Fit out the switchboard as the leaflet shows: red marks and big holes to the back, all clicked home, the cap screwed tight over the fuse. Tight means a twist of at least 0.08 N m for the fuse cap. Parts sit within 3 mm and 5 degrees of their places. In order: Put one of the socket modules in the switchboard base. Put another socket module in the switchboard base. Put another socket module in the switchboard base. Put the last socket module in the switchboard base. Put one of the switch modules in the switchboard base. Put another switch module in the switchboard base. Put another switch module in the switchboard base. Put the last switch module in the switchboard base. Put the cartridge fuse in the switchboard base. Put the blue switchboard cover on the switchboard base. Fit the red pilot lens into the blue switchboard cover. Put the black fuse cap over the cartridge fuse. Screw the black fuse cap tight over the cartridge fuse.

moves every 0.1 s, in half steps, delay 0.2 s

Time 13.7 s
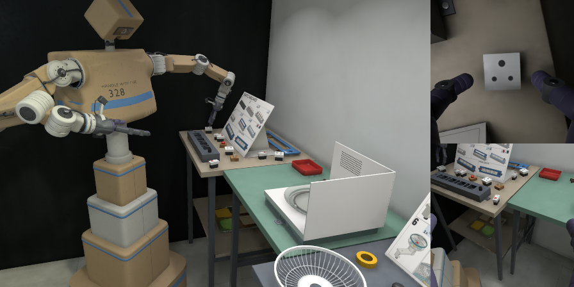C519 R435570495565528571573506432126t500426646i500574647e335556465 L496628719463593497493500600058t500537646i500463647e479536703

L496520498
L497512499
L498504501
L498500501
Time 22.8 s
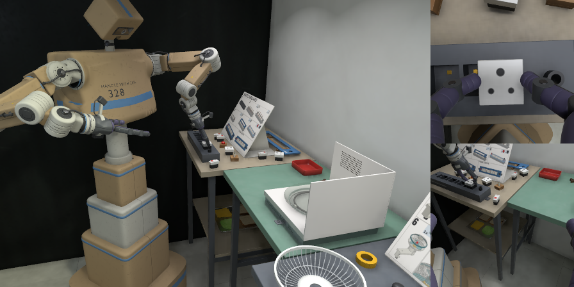C519 R434570495565528571573506432126t500426646i500574647e335556465 L494626619538592511527501404037t500526645i500472646e497524634

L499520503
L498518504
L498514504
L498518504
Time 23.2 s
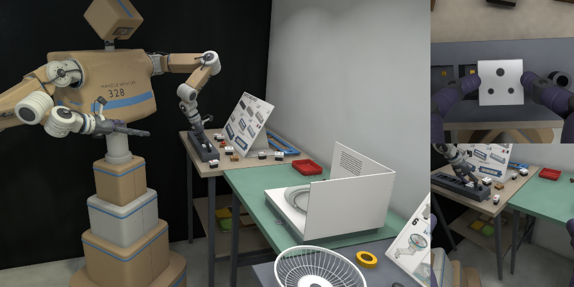C519 R434570495565528571573506432126t500426646i500574647e335556465 L494630619538592511527501404037t500525645i500472646e497528633

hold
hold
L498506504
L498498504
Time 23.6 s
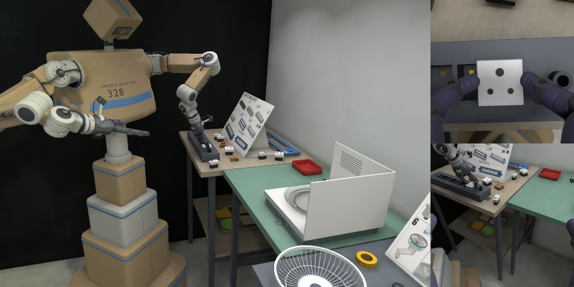C519 R434570495565528571573506432126t500426646i500574647e335556465 L494630619539591512527501404037t500525644i500471646e497529633

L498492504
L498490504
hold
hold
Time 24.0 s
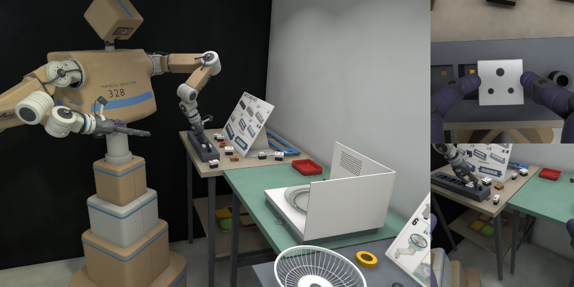C519 R435570495565528571573506432126t500426646i500574647e335556465 L494630619538592511527501404037t500526645i500472646e497528634

Lt500480493i500531489
Lt500499500i500501500
L499492503t500502500i500498500
Lt500504500i500496500
Lt500508500i500493500
